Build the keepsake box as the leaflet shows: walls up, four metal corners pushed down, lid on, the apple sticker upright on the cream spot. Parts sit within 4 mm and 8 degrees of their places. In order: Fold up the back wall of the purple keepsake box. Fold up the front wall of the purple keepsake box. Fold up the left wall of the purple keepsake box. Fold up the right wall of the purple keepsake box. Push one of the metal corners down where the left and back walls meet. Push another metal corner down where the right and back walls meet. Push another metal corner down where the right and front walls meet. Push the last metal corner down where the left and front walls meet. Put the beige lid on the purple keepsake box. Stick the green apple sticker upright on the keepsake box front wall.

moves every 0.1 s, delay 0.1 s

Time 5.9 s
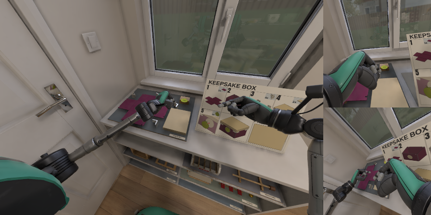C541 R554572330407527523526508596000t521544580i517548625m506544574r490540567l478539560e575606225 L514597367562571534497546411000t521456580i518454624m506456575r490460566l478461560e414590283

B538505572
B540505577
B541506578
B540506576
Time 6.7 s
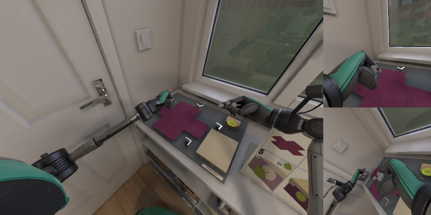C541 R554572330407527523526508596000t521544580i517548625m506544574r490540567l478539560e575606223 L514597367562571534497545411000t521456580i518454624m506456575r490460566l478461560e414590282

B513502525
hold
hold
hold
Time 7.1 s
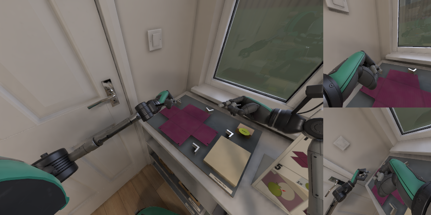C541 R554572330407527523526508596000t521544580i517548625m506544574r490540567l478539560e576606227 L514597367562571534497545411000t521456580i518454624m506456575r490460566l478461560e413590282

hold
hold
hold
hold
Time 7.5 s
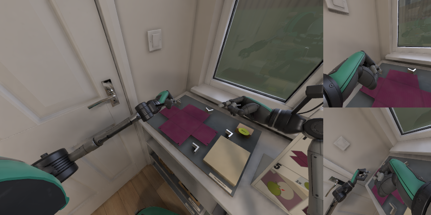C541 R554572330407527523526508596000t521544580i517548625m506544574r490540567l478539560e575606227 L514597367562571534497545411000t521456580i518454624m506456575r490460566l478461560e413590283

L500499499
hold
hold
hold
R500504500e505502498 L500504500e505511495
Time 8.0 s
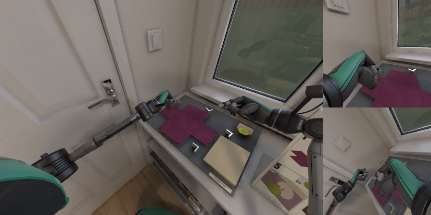C541 R554572330407527523526508596000t521544580i517548625m506544574r490540567l478539560e575606227 L514597367562571534497545411000t521456580i518454624m506456575r490460566l478461560e413590283

R500512500e512509495 L500513500e513528489
R500523501499500500500e517517494 L500524500499500500500e518543485
R501528501e518522494 L501529500e520548484
R500529501e517522494 L501529500e520547485
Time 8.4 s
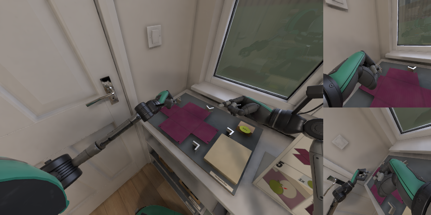C542 R554573329407527523526508596000t521544580i517548625m506544574r490540567l478539560e579605224 L514598366562571533497545411000t521456580i518454624m506456575r490460566l478461560e417595278

R500525500e516522494 L500525500e519543487
R499519499e517520497 L500520499e518540490
R499510498e518517500 L500510499501500500500e518536493
R500502499e515508500 L500502500e516523494
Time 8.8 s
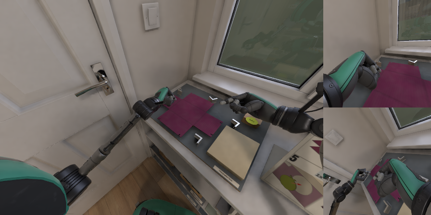C545 R552572324407527523526508596000t521544580i517548625m506544574r490540567l478539560e584602217 L512597360562571533497545411000t521456580i518454624m506456575r490460566l478461560e423601267

R500497499501500500500e508500499 L500497500
R500497499
hold
hold
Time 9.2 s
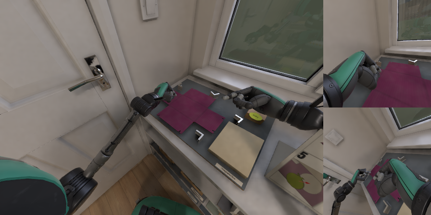C546 R551568322407527523526507596000t521544580i517548625m506544574r490540566l478539560e588599215 L511593359562571534497545411000t521456580i518454624m506456575r490460566l478461560e426603263

R500495516499501497500 L500510498
R501490531498503494500 L499519496
R501488544497504491500 L498523495
R500491549497504490500 L498519497500501500500
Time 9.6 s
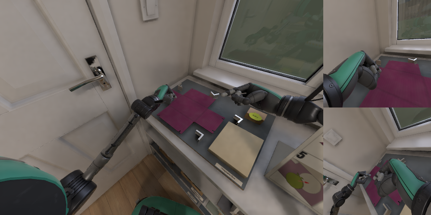C546 R551566328408531524527507596000t521544580i517548625m506544574r490540566l478539560e589598221 L511597358562571534497545411000t521456580i518454624m506456575r490460566l478461560e426603261

R500493553497504489500 L499511498
R500496553497505489500
R501497553497506489500
R500498553497506489500 L500500499
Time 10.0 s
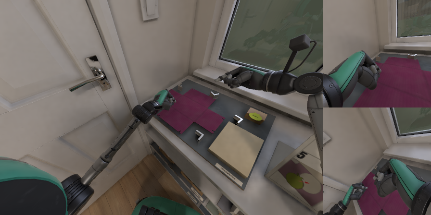C546 R552564348414544526533507594000t521544580i517548625m506544574r490540566l478539560e591589241 L511602357562571534497545411000t521456580i518454624m506456575r490460566l478461560e425604259

R500499554497505489500
R500501553497505489500
R500505552497506488500
R499512550497506488500 L500500500
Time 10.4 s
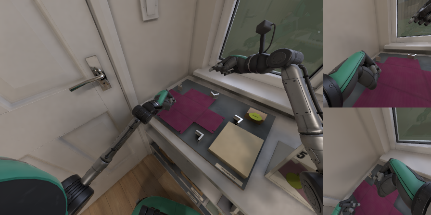C546 R552564369423557529539506592000t521544580i517548625m506544574r490540566l478539560e587578258 L511602357562571534497545411000t521456580i518454624m506456575r490460566l478461560e425604259

R498523545497506487500e485470527
R499533538496506487500e486476521
R500542528497506488500e485487514
R500548520497505489500
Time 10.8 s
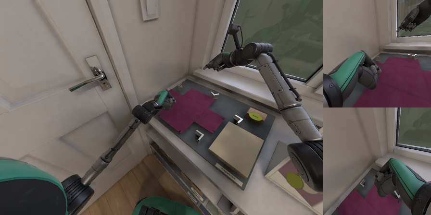C546 R552573387436571530546503589000t521544580i517548625m506544574r490540566l478539560e580566270 L511602357562571534497545411000t521456580i518454624m506456575r490460566l478461560e425604259

R499551514498505491500
R499551510498504492500
R499546506499503494500
R500536503499502496500
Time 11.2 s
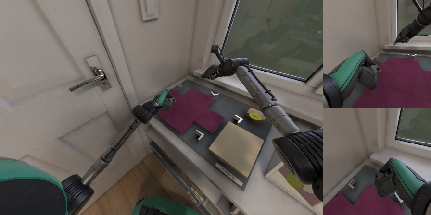C546 R552592393447579531551500586000t521544580i517548625m506544574r490540566l478539560e573565273 L511602357562571534496545411000t521456580i518454624m506456575r490460566l478461560e425604259

R500521500
R500508500
hold
hold
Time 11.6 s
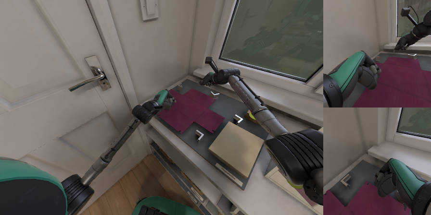C546 R552602394451581531552499585000t521544580i517548625m506544574r490540566l478539560e570566273 L511602357562571533496545411000t521456580i518454624m506456575r490460566l478461560e425604259

hold
R499511499500499499500 L500512500499500501500
R498523499500499498500 L501523501
R497529499500499498500 L501526501
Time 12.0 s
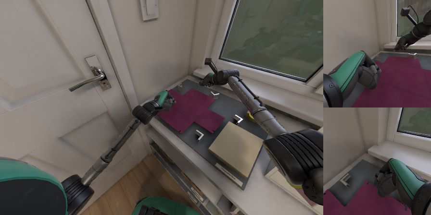C546 R552605394451582531552499586000t521544580i517548625m506544574r490540566l478539560e570566273 L511605357562572533496545411000t521456580i518454624m506456575r490460566l478461560e425604259

R498523499 L501519500
R497514497 L500510499
R495505494
R495501495i500499500 Li499498501
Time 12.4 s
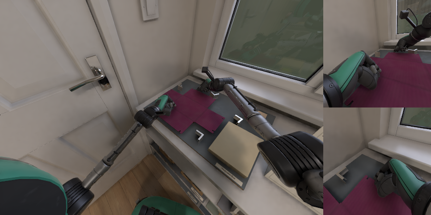C546 R551612394452582531551498586000t521544580i517549625m506544574r490540566l478539560e568568273 L511610357562571533496545411000t521456580i518453624m506456575r490460566l478461560e426605257

R496499497 L500506501
R497493499 Li499499500
R497485499i501496499
R497480498i501496499 Li500501500
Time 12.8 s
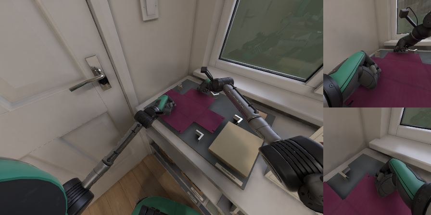C546 R549611392452582531551498586000t521544580i517551626m506544574r490540566l478539560e569571272 L511610357562571534496545411000t521456580i517452625m506456575r490460566l478461560e425605257

R496479497
R493477494i501494498e510500497
R489474491i501493498 Li499500500
R484473487 Li499499500
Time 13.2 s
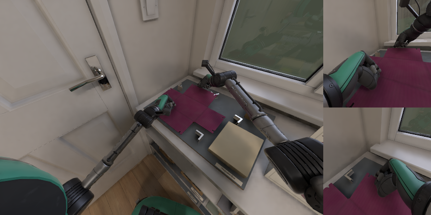C546 R548602390452582531552498586000t521544580i517554626m506544574r490540566l478539560e572571271 L511609357562571534496546411000t521456580i517453624m506456575r490460566l478461560e425605257

R479476482i501488496
R473480477499499500500i502487496
R471485474 Li499497501
R470490472i501492497
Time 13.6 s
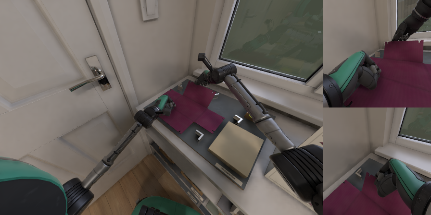C546 R540592383452582531552498586000t521544580i517547624m506544574r490540566l478539560e575574268 L511610357562571534496545411000t521456580i517454624m506456575r490460566l478461560e425605257

R469499471i501494498
R469510471
R470519473e499518486
R473528476i500496498
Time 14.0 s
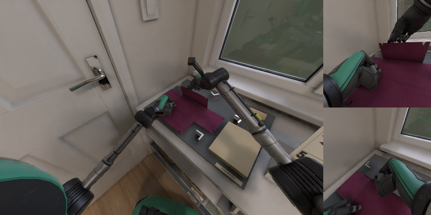C546 R528593371452582531552498586000t521543580i518544623m506544574r490540566l478539560e575580263 L511610357562571533496545411000t521456580i517452624m506456575r490460566l478461560e425605257

R478533480i500499500
R485532486
R491527492i499501500
R496517498
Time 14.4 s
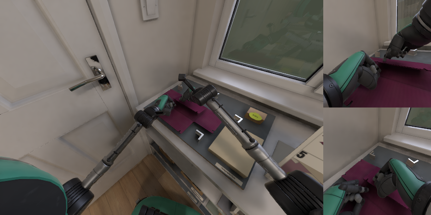C546 R520604364452582531551498586000t521543581i518544623m506544574r490540566l478539560e574587257 L511609357562571534496545411000t521456580i517452625m506456575r490460566l478461560e425605257

Ri499502501
Ri499503501 Li499498501
hold
Ri500501500
Ri499503501 Li499499500
Ri499504501 Li499498501
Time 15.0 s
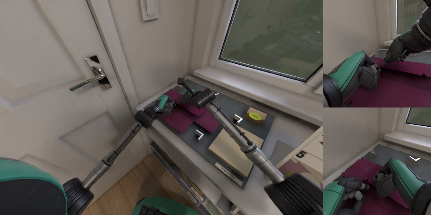C546 R519606363452582531551498586000t521543581i518544623m506544574r490540566l478539560e573589256 L511609357562571534496546411000t521456580i517451625m506456575r490460566l478461560e425605257

Ri499505502
Li499497501
R500503502i499505502 Li499498501
R504491505 Li499499500
R509476511i499505501 Li499500500
R517465518i499504501 Li499499500
R522466523i499501500e507477518
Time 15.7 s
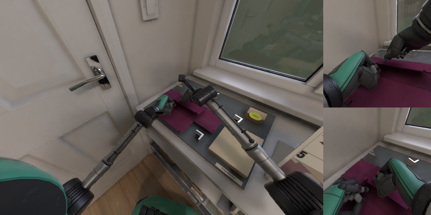C546 R521602365452582531551498586000t521544580i517548624m506544574r490540566l478539560e574587257 L511609357562571534496545411000t521456580i517453624m506456575r490460566l478461560e425605257

R525474524i499501500
R523482522 Li499497501
R518489517i500499500
R514489514i500497499 L500505498499499500500
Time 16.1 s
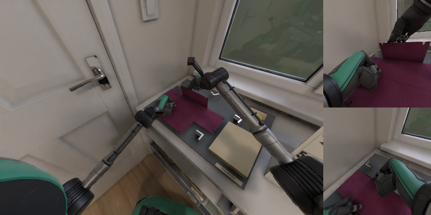C546 R530591373452582530551498586000t521544580i517550625m506544574r490540566l478539560e576579264 L511610357562571534496545411000t521456580i517453624m506456575r490460566l478461560e425605257

R511480509501499499500i501496499 L500498488497495499500
R510471502503498499500i500498500 L501490476495491498500
R516474484508494497500i500499500 L501486461494487497500e521510457
R522486467513491495500i500501500 L499488450494484496500i500502499e513505453
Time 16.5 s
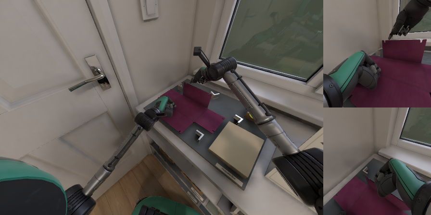C546 R535583377452582531550497587000t521544580i517547624m506544574r490540566l478539560e577575265 L511608352561571535502542409000t521456580i517449625m506456575r490460566l478461560e429607250

R527497457516489494500 L499492444494483496500e504501454
R527500456516488494500 L500495444493483496500e499498460
R526503456516488494500i500502501 L500497445493482495500i500502500e496495466
R525504458516488495500i500502501 L499498447493482495500i500503499e493494474
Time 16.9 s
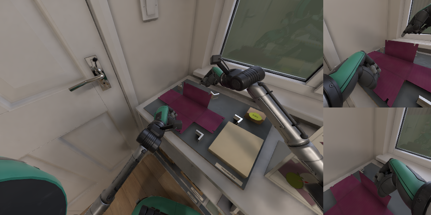C546 R544580363454579540537476590000t521544580i518546624m506544574r490540566l478539560e592582250 L510604332557571542524534409000t521456580i517452624m506456575r490460566l478461560e432608233

R520516464515489495500 L499502454494485496500i500502500e492495481
R514530474513490496500i499501500 L499506465496489497500i500499500e494497487
R505546489509493497500 L499507481497493498500e496498493
R498553501506495498500 Le498499499
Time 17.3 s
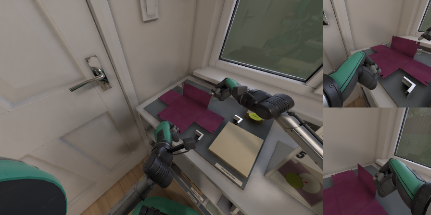C546 R553585349453573549521455587000t521544580i518547624m506544574r490540566l478539560e603584229 L510605315551571547544525414000t521456580i517454624m506456575r490460566l478461560e429606224

R494548506504497499500
R495539504503498499500i500502501 Li500498501
R498521502
L500499499
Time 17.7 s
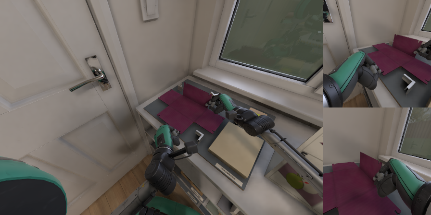C546 R551604350452571551515449585000t521544580i518546624m506544574r490540566l478539560e601588225 L510606313551572548547523415000t521456580i518454624m506456575r490460566l478461560e429606224

R500501500
hold
hold
R499502499500503500500
R498505498500506501500 L500501500
